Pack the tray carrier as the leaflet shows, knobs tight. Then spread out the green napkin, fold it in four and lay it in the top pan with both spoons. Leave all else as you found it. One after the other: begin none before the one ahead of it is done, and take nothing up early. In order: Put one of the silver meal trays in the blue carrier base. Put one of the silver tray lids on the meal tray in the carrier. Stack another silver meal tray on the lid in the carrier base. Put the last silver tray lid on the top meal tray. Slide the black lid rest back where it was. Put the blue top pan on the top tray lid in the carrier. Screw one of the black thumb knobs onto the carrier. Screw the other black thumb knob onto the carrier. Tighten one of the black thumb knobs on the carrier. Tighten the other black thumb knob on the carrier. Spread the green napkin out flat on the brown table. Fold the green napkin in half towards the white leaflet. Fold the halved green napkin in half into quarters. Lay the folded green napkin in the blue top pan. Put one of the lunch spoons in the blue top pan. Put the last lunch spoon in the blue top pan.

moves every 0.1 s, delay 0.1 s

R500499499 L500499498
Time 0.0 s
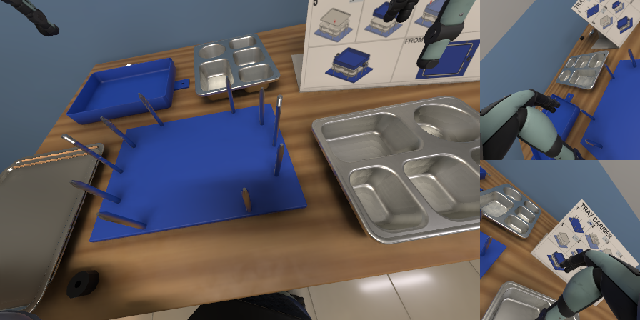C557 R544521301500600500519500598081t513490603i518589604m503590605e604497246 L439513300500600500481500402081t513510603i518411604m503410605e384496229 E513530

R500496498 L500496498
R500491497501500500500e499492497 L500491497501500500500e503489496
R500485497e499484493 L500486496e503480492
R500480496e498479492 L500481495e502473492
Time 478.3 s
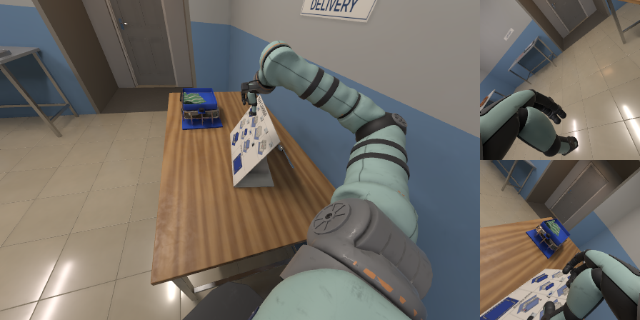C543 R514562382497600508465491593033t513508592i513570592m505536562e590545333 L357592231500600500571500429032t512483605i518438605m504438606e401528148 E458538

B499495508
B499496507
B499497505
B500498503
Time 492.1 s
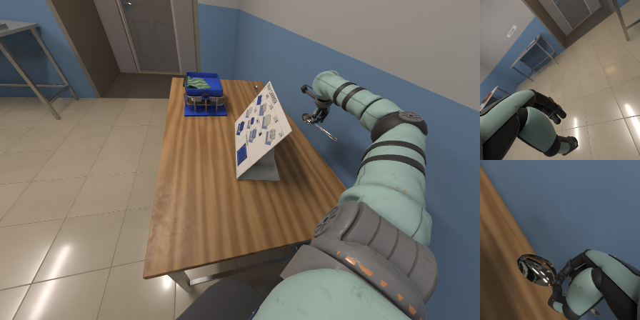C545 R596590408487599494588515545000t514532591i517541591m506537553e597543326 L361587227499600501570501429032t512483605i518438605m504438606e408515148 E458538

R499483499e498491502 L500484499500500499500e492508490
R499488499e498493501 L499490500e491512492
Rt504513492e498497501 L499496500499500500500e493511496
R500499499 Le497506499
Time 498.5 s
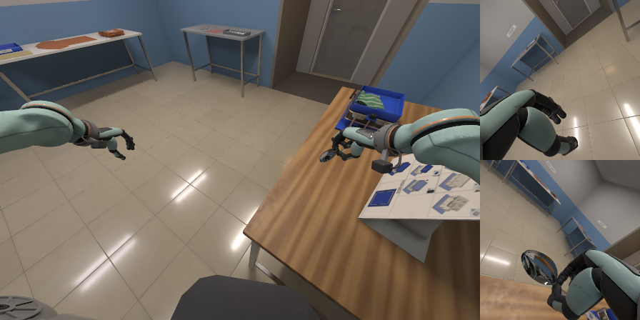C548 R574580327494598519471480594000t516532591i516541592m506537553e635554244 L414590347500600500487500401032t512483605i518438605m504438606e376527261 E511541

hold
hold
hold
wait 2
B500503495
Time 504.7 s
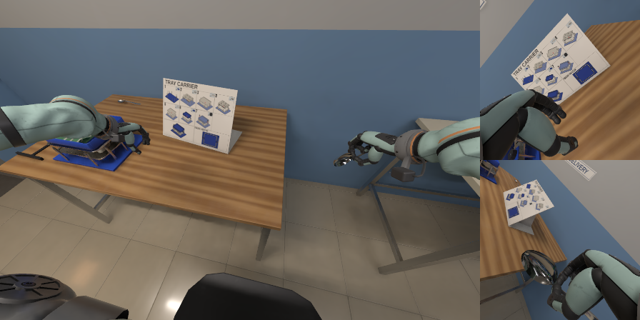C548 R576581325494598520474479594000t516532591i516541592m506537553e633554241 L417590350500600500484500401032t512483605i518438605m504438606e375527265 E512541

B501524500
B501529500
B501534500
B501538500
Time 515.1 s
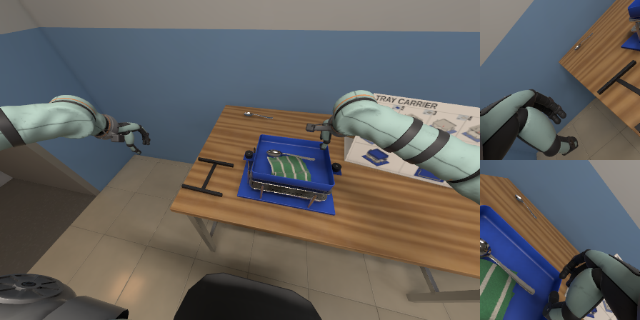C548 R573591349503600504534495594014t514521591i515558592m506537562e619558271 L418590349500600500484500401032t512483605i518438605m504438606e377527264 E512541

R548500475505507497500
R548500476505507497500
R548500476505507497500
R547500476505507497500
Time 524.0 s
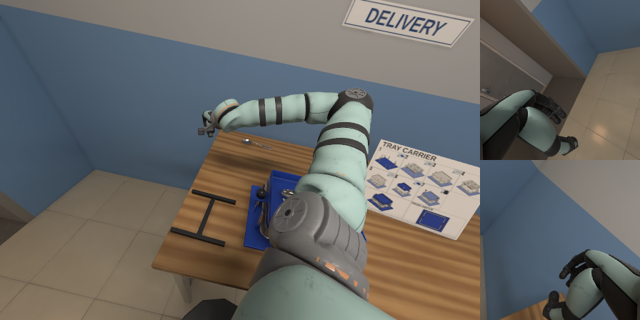C540 R484579385484594530456466583014t514521591i515558592m506537562e573525339 L368576191500600500585500448032t512483605i518438605m504438606e437509128 E444535

R501499499e498502496 L501499499e503505504
R501499499e498502498 L501500499e501505502
hold
hold
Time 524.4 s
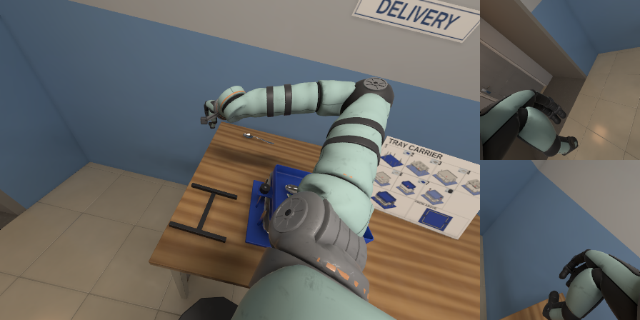C541 R487574384484594530456466583014t514521591i515558592m506537562e575519335 L370571189500600500585500448032t512483605i518438605m504438606e441505128 E444535

hold
hold
R502500500
R506500502499502500500
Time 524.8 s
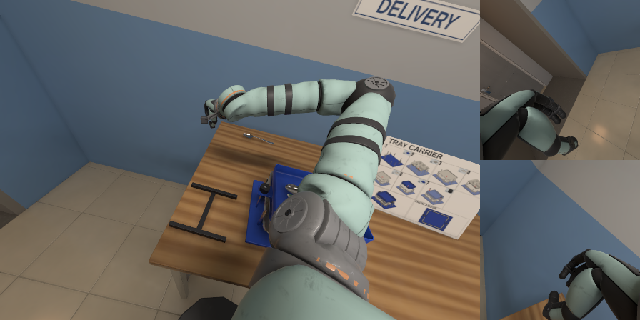C541 R487574384484594530456466583014t514521591i515558592m506537562e575520335 L370571189500600500585500448032t512483605i518438605m504438606e441506128 E444535

R512500505499504500500 L501499499
R522502511498507499500
R532504516496510499500
R539505519495512499500
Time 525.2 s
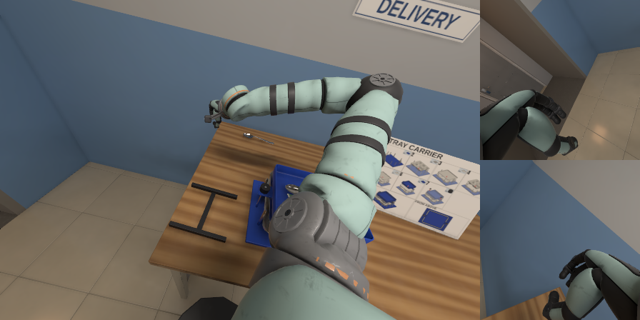C541 R494575388487595528463469588014t514521591i515558592m506537562e576515332 L370572189500600500585500448032t512483605i518438605m504438606e441506128 E444535

R543505521495513499500
R544505522495514499500
R545505523495515499500
R544505523495514499500
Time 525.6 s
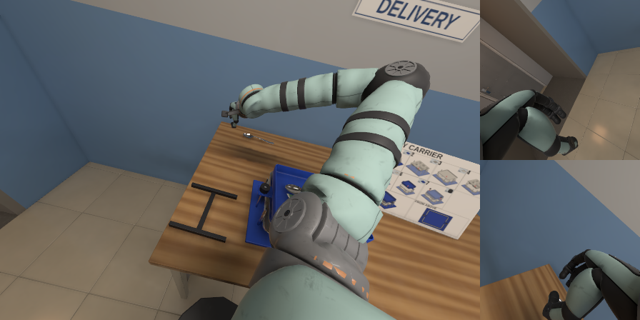C541 R513578397493597523481476595014t514521591i515558592m506537562e577509327 L370572189500600500585500448032t512483605i518438605m504438606e441506128 E444535

R544506523495514498500
R542508525495513498500
R538510527496512499500
R531513528497509499500
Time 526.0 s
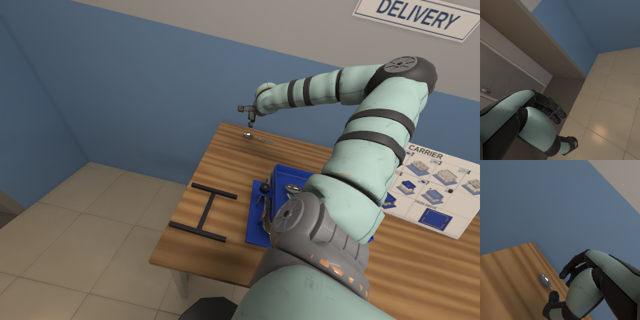C541 R532582409499599516501484599014t514521591i515558592m506537562e576510328 L370572189500600500585500448032t512483605i518438605m504438606e441506128 E444535

R523515528498507499500
R517517528499504499500
R512519529499502499500
R508520529
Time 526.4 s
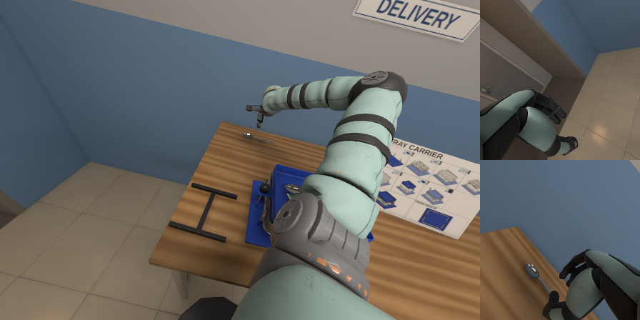C541 R541589421501599512510488599014t514521591i515558592m506537562e575521336 L370572189500600500585500448032t512483605i518438605m504438606e441506128 E444535

R506520529501501500500
R504520529
R504520529
R504520529
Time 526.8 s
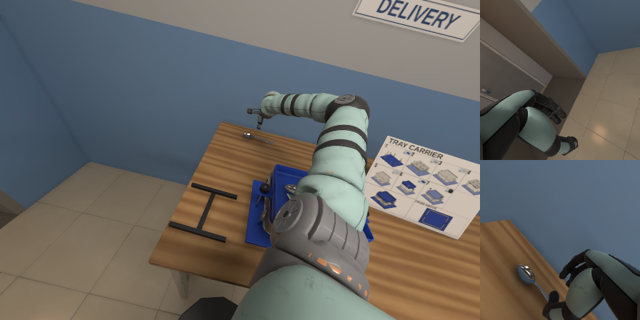C541 R544599435501599511511489599014t514521591i515558592m506537562e572537344 L370572189500600500585500448032t512483605i518438605m504438606e441506128 E444535

R503519527
R502514520
R501508512
R500503504
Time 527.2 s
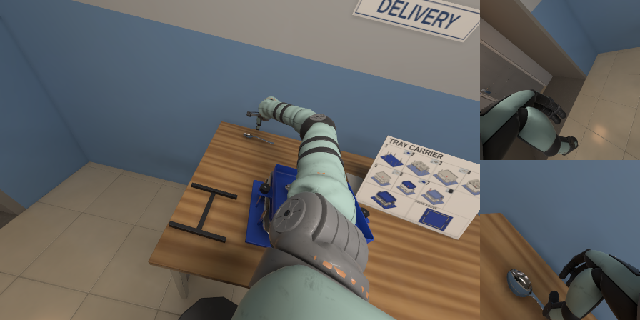C541 R545607445501599511511489599014t514521591i515558592m506537562e564550348 L370571189500600500585500448032t512483605i518438605m504438606e441506127 E444535

R500500500
hold
R500498499
R500499499
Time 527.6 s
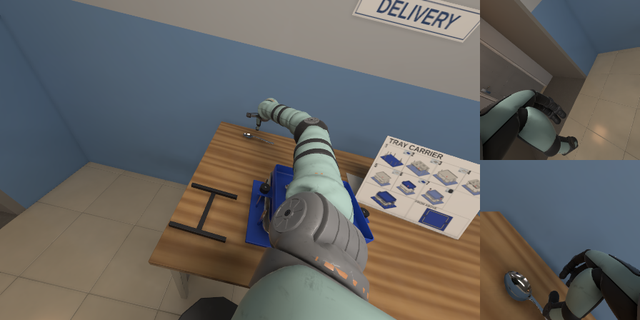C541 R545608446501599512511488599014t514521591i515558592m506537562e564551348 L370571189500600500585500448032t512483605i518438605m504438606e441506128 E444535

R500505499
R500512499
R501520500500501500500
R501527500500502500500
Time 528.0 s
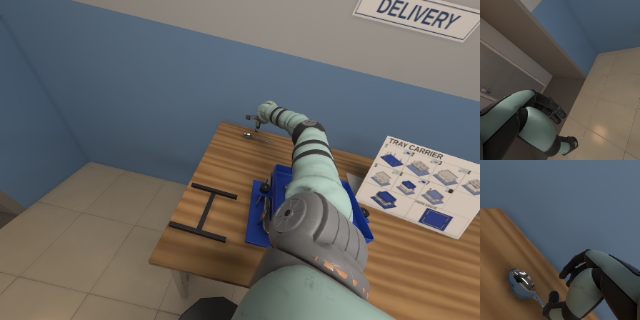C541 R545614446501599512511488599014t514521591i515558592m506537562e562555349 L370572189500600500585500448032t512483605i518438605m504438606e441506128 E444535

R500524500
R500517499
R500512498
R501509498
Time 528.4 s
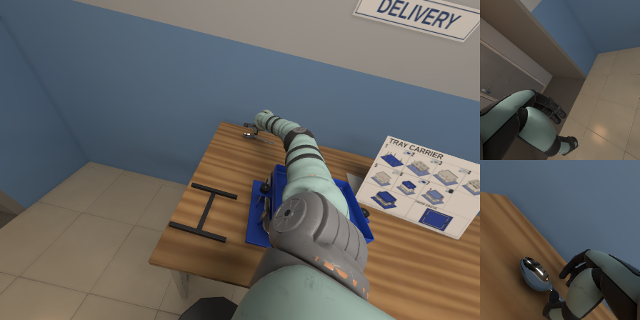C541 R546623447501599512513488598014t514521591i515558592m506537562e559561349 L370571189500600500585500448032t512483605i518438605m504438606e441506127 E444535

R500504499
R500500499
hold
Rt500503500i500497500
Rt500505500i500495500
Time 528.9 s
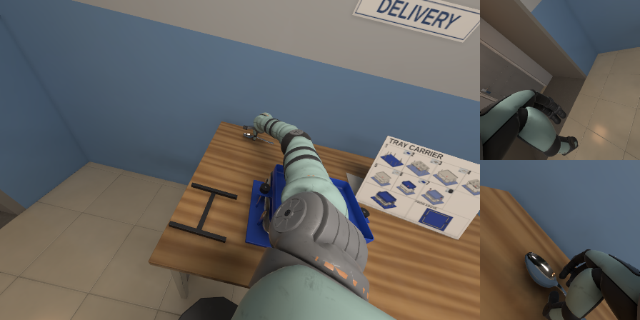C541 R545625447501599512513488598014t514521591i515558592m506537562e558563349 L370572189500600500585500448032t512483605i518438605m504438606e441506128 E444535

Ri500495500
Ri500495500
Rt500502500i500495500
Ri500495500
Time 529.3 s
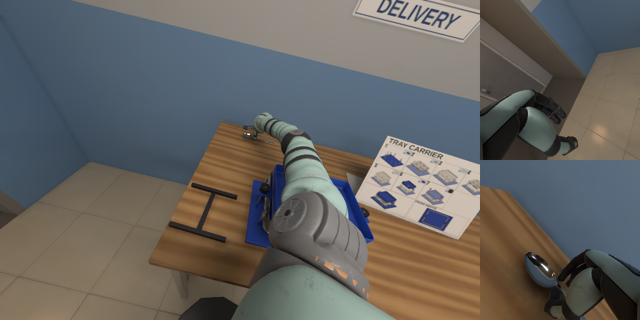C541 R545625447501599512513488598006t514526591i515552592m506537562e558563349 L370572189500600500585500448032t512483605i518438605m504438606e441506128 E444535

Rt500502500i500495500
Rt500503500i500495500
Rt500503500i501495500
Rt500504499i501495499
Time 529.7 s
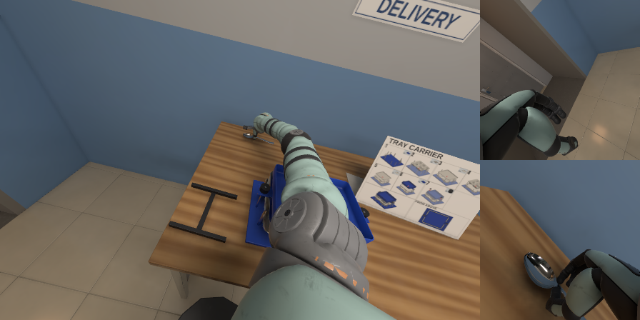C541 R545625447501599512513488598001t514528591i515546592m506537562e558563349 L370572189500600500585500448032t512483605i518438605m504438606e441506128 E444535

Rt500500499i500499499
Rt501503498i501497498m500500498
Rm500500497
Rt501504498
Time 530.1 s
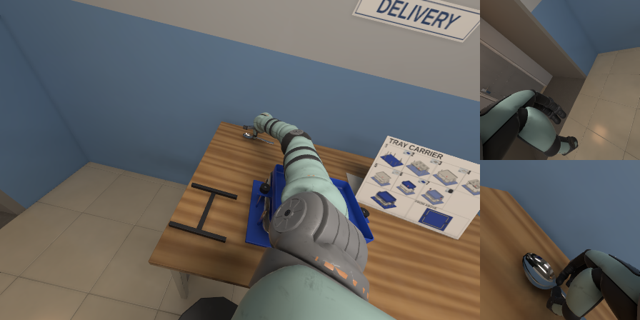C541 R545625447501599512513488598000t515529590i516544592m506537561e558563349 L370572189500600500585500448032t512483605i518438605m504438606e441506128 E444535

Ri500497498m500500497
hold
Rm500500497
R501497499t500505498i500496498
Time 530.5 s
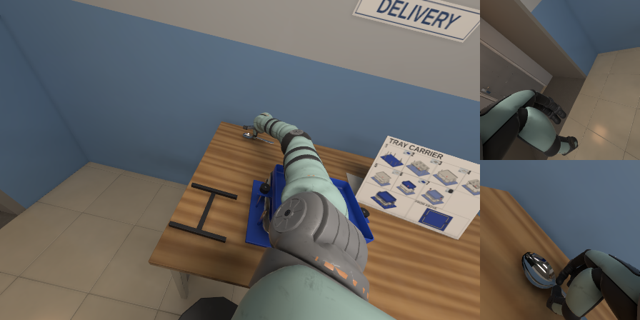C541 R545625447501599512513488598000t515529590i516544591m506537558e558563349 L370572189500600500585500448032t512483605i518438605m504438606e441506128 E444535

R501494499t501509496i502492496m500500498
R500490499t501511494i502490494m500500498
R500487498m500500498
R500484498t501513494i502490494m500500498
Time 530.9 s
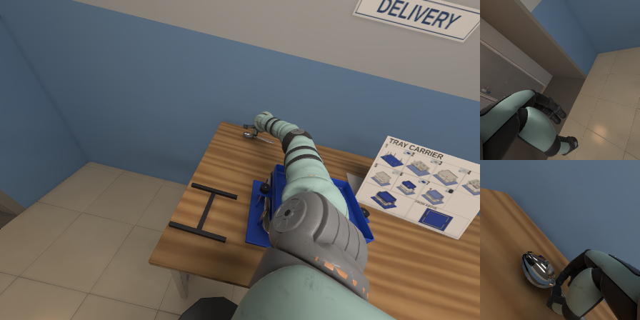C541 R545622447501599512513488598000t515530590i516543591m506537555e560560349 L370571189500600500585500448032t512483605i518438605m504438606e441506127 E444535

R501478498m500501498
R500472496e508479499
R499468488
R497465479
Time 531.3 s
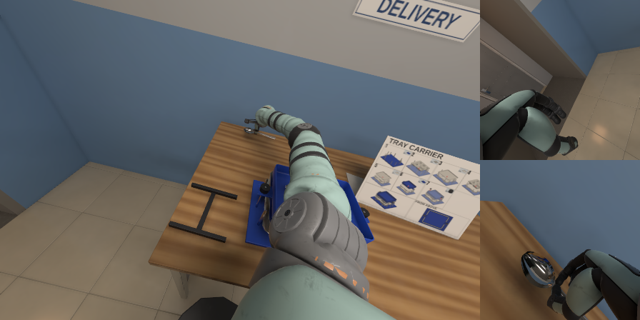C541 R545612445501599512513488598000t515530591i516543592m506538553e565550348 L370571189500600500585500448032t512483605i518438605m504438606e441505127 E444535

R496463471
R496463466
R495463465
R494463466
